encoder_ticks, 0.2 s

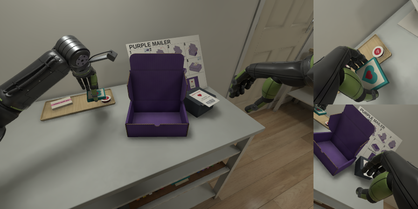R joints 89 53 -54 117 85 -75 29, 458 -126 235, 15 20 -97, 77 59 24, 36, tips 15 21 125, 21 72 126, 4 72 125, -13 72 122, -28 75 109. L joints 77 57 -54 97 51 -100 59, 542 376 130, -2 0 -100, -84 -54 2, 66, tips 16 -5 124, 21 -86 126, 4 -86 126, -13 -86 122, -27 -83 109. Torso joints 256. Base. Head 13 37. Camera 107 20 458, 77 18 -61, 22 -97 0
3055,2646,1437,3374,3013,1200,2375,36,15,21,125,21,72,126,4,72,125,-13,72,122,-28,75,109,2925,2691,1433,3152,2627,907,2718,66,16,-5,124,21,-86,126,4,-86,126,-13,-86,122,-27,-83,109,256,0,0,2048,2195,2474

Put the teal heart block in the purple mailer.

3058,2645,1438,3373,3014,1198,2375,36,15,21,125,21,72,126,4,72,125,-13,72,122,-28,74,109,2933,2690,1418,3259,2663,869,2787,51,16,-18,124,21,-79,125,4,-81,125,-13,-85,122,-27,-82,109,254,0,0,2048,2196,2474
